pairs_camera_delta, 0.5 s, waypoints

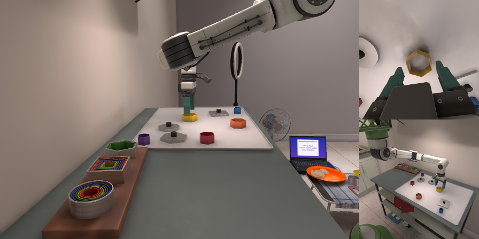R 43 -48 1126, 3 97 25, 25 -24 94, 76. Base. Camera 289, -3 -97 -25

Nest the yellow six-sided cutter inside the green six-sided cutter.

position x=+1 y=+17 z=+5 grip=+1 | base forward=+0 left=+0 turn_left=+0.0
